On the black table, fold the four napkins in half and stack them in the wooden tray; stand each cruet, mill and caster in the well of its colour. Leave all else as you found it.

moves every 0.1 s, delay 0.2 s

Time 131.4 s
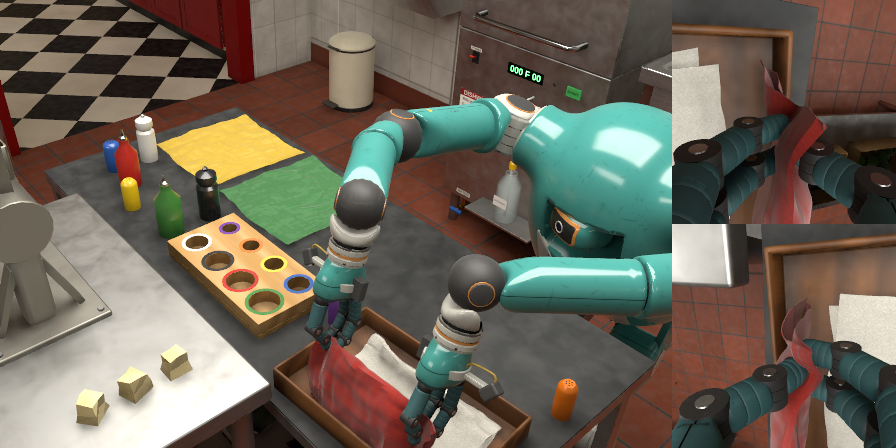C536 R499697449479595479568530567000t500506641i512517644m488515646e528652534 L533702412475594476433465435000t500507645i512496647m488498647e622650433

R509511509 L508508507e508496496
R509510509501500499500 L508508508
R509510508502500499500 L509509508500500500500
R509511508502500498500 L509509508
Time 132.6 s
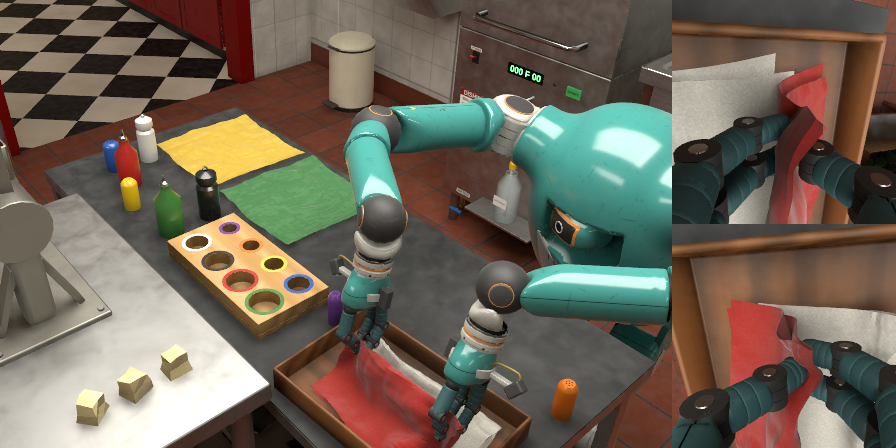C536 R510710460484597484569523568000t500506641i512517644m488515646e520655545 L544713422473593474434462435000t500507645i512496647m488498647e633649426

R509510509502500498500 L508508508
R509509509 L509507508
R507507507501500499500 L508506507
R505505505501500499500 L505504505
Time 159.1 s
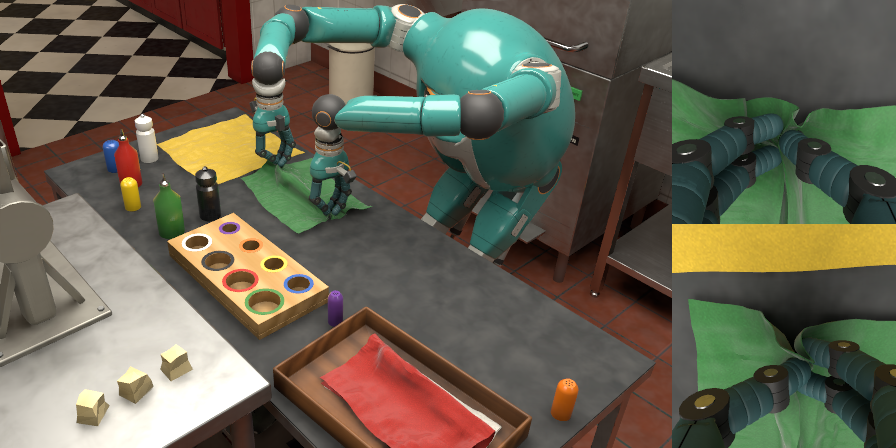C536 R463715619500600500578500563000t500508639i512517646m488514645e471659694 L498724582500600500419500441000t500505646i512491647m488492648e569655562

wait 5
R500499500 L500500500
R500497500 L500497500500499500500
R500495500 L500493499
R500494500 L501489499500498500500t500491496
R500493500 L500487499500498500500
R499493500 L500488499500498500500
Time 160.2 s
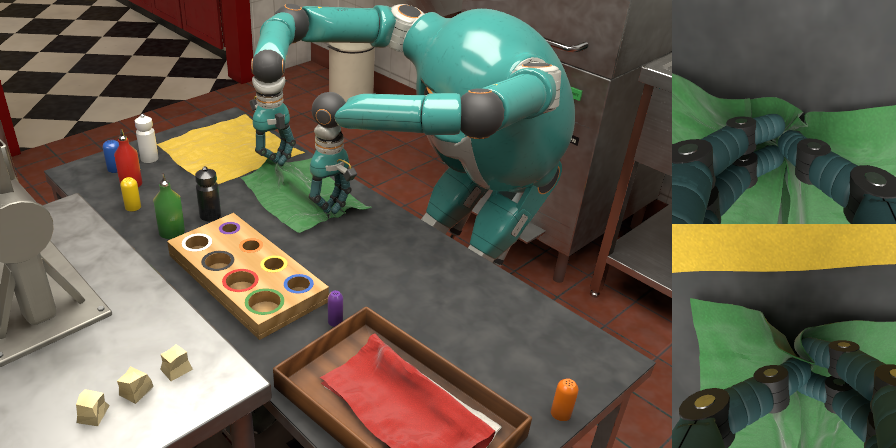C536 R463714619500600500578500563000t500508639i512517646m488514645e471658694 L498722582500600500420500440000t500505646i512492647m488493648e570654562

R499494500 L500489499500498500500
R500494500 L500488499500498500500
R500494500 L500488500
R500493500 L500488500
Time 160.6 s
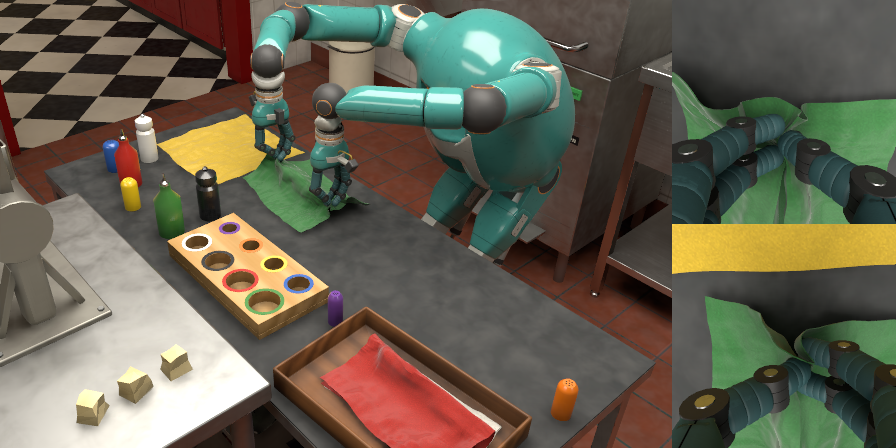C536 R463711619500600500578500563000t500508639i512517646m488514645e471657693 L498717581500600500422500438000t500505646i512492647m488493648e570652563

R500493500 L500489499
R500493500 L500488499
R500494500 L500488499
R500494500 L500489499
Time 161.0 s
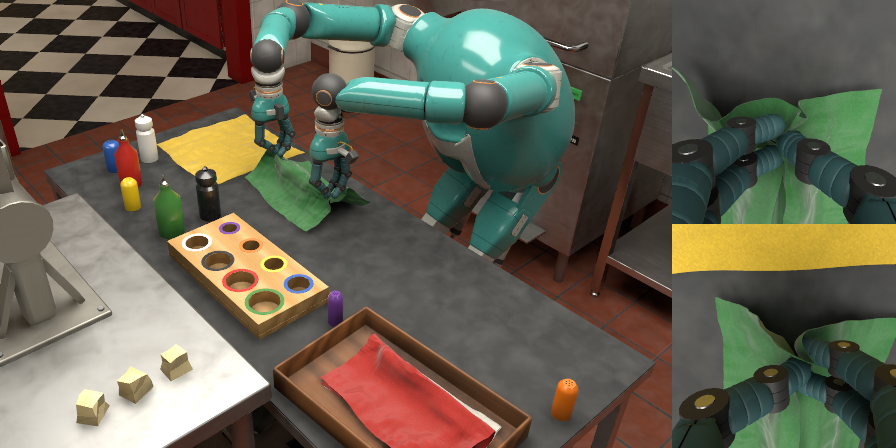C536 R463708619500600500578500563000t500508639i512517646m488514645e471655693 L498711581500600500422500437000t500505646i512492647m488493648e570650563

R500495500 L500491499
R500496500 L500493500
hold
L500499500
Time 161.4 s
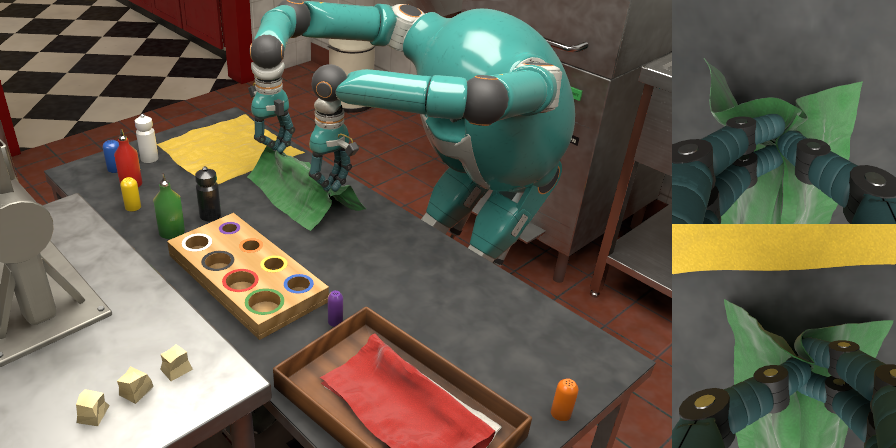C536 R463706619500600500577500563000t500508639i512517646m488514645e472654693 L498707581500600500422500437000t500505646i512492647m488493648e571648563

hold
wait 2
R501500501t500515490i500480491m500483493
R502500502t500499499i500492496m500495497
R502500502t500468507i500513501m500516502
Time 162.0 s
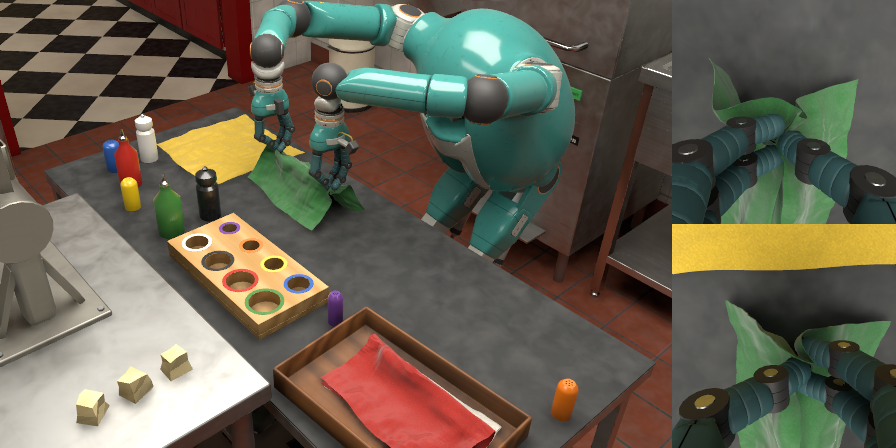C536 R463705619500600500578500563000t500508639i512517646m488514645e472654693 L498706581500600500422500437000t500505646i512492647m488493648e571648564

R502500502t500454507i500526501m500529502
R502500501t500448504i500530501m500530502
R502500501t500469500i500520500
R502500501t500486499i500508499
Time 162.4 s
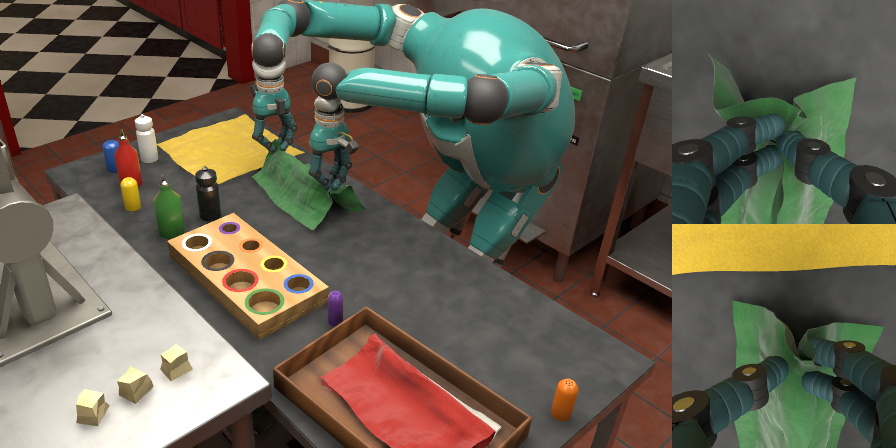C536 R464705620500600500578500563023t500485645i512525647m488525646e471654694 L498706581500600500422500437000t500505646i512492647m488493648e571648564

R502501501m500503500
R502501502
R502500502
hold
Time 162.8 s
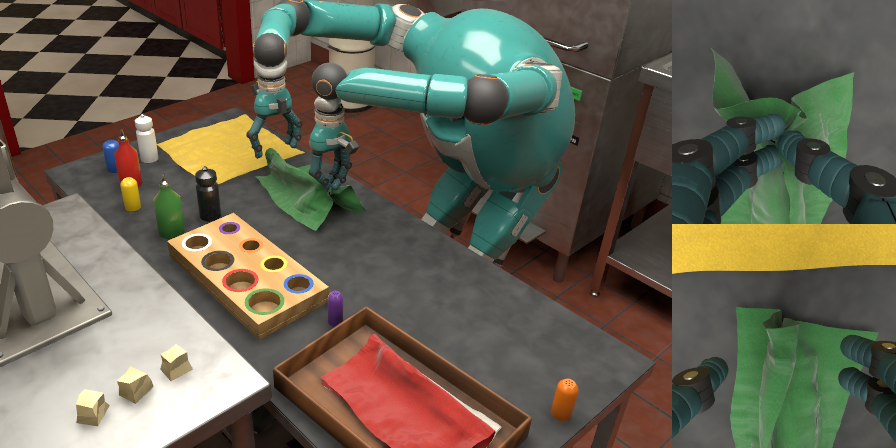C536 R465705620500600500578500563072t500455646i512544647m488544646e471654695 L498706581500600500422500437000t500505646i512492647m488493648e571648564

R502500501
R502500502
R502500502
hold
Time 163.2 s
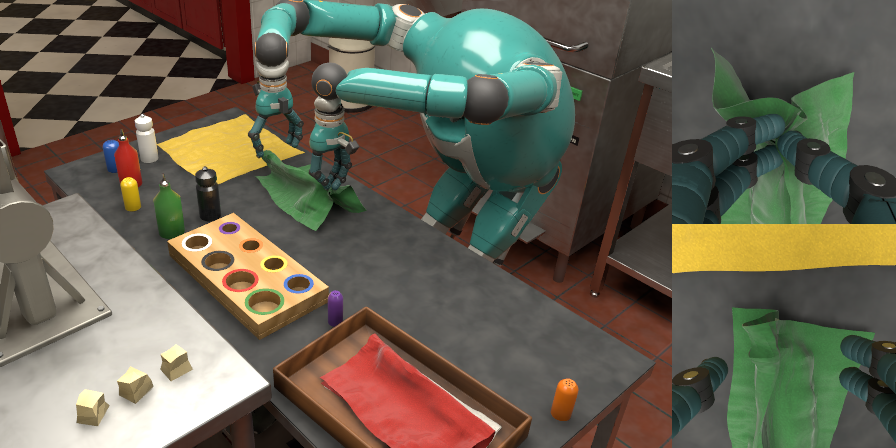C536 R465705621500600500578500563073t500454646i512544647m488544647e471654695 L498706581500600500422500437000t500505646i512492647m488493648e571648564

R502500501
R502500502
R502500502
R502500501
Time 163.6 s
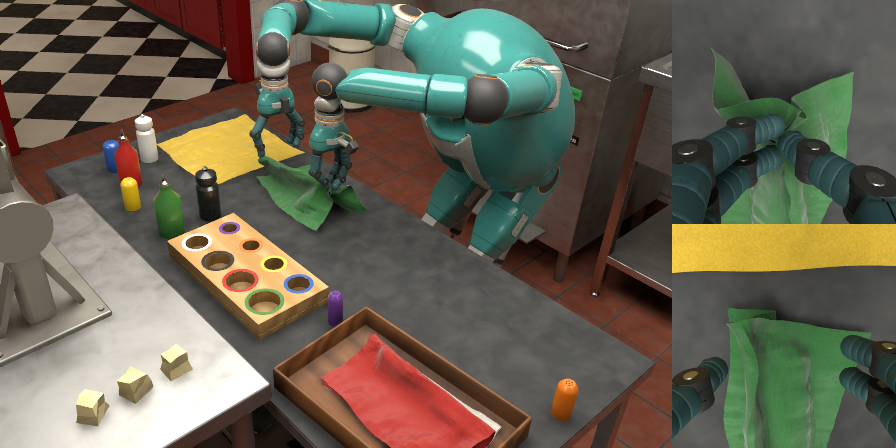C536 R466705622500600500577500563073t500454646i512544647m488544647e471654696 L498706581500600500422500437000t500505646i512492647m488493648e571648564

R502500501
R502500501
R502500502
hold
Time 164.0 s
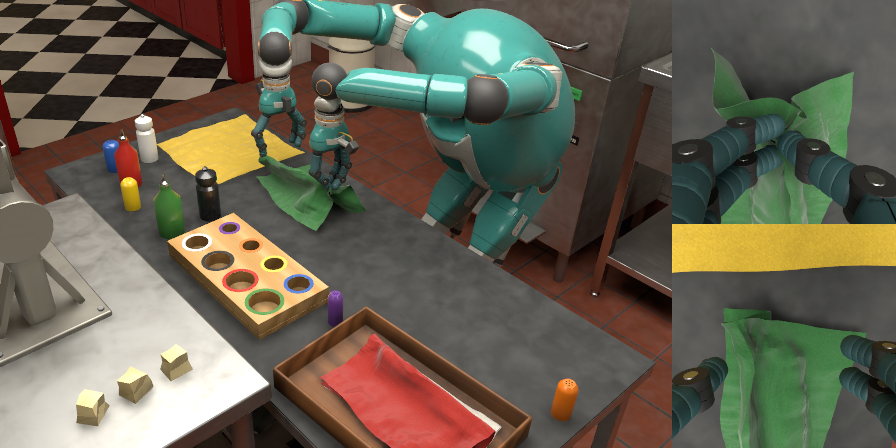C536 R467705622500600500578500563073t500454646i512544647m488544647e470654697 L498706581500600500422500437000t500505646i512492647m488493648e571648564

hold
hold
R498502497500502500500
R496504494500503500500
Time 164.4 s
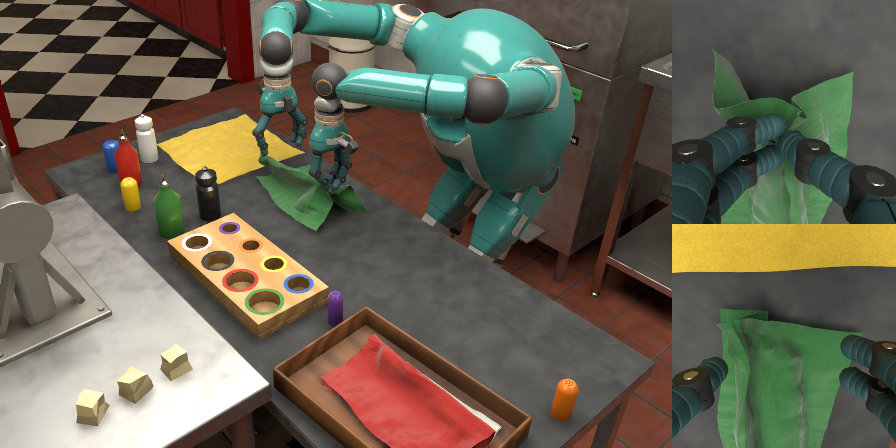C536 R468705623500600500578500563073t500454646i512544647m488544647e470654697 L498706581500600500422500437000t500505646i512492647m488493648e571648564

R495506491500504500500
R494507490500505500500
R494508491500506500500
R496509493500506500500
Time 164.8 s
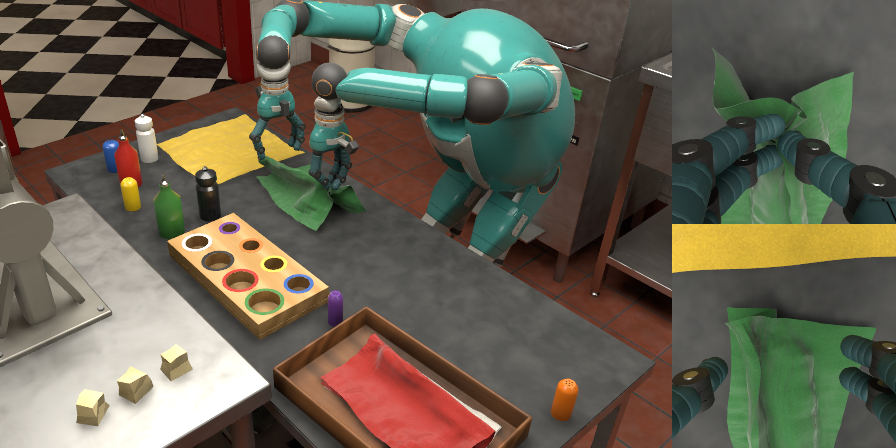C536 R466707620500600500580500559073t500454646i512544647m488544647e471654695 L498706581500600500422500437000t500505646i512492647m488493648e571648564

R498510496500505501500
R499510498500504501500
R499511498500504500500
R500512499500504500500
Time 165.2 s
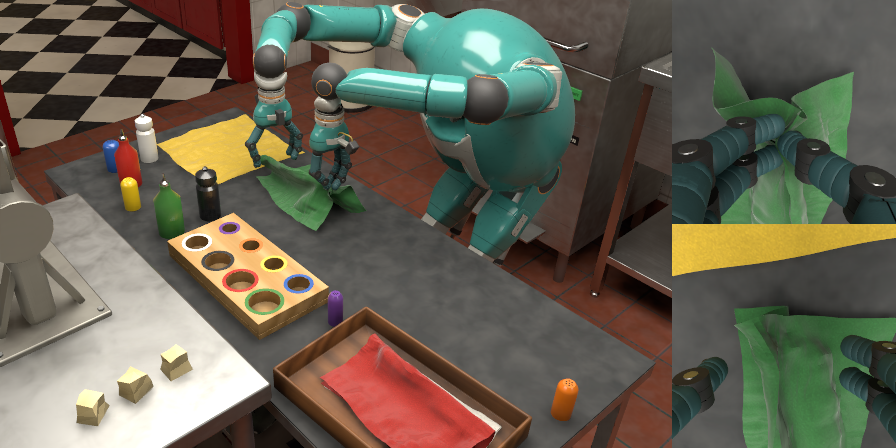C536 R464711617500600500585500553073t500454646i512544647m488544647e472656692 L498706581500600500422500437000t500505646i512492647m488493648e571648564

R500514500500504500500
R500514500500504500500
R500511500
R500508500500502500500
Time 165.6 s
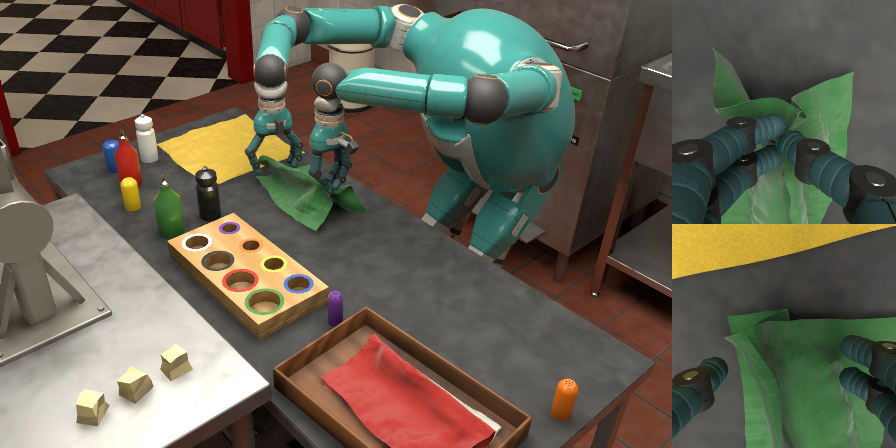C536 R464717617500600500588500547073t500454646i512544647m488544647e471659691 L498706581500600500422500437000t500505646i512492647m488493648e571648564

hold
hold
hold
R501500500t500505500i500495500m500495500
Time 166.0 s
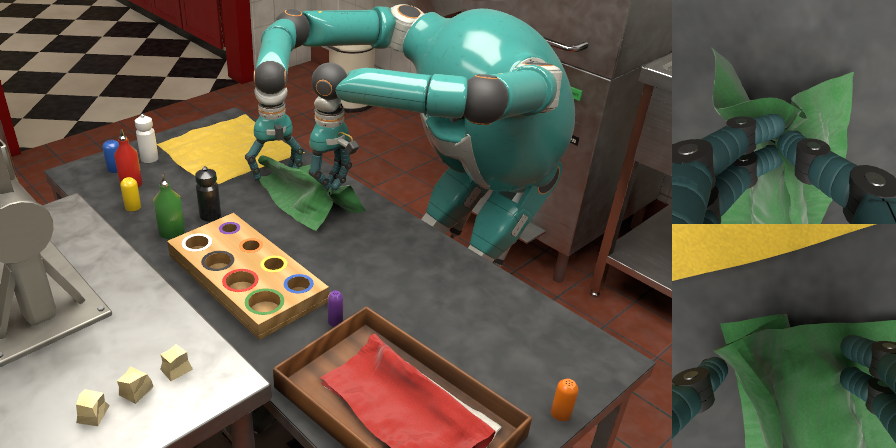C536 R464720617500600500589500545073t500454646i512544647m488544647e471661691 L498706581500600500422500437000t500505646i512492647m488493648e571648564

R503500501
R503500501t500505500i500495500m500495500
R503500501t500505500i500495500m500495500
R503500502t500505500i500495500m500495500
R503500502t500505500i500495500m500495500
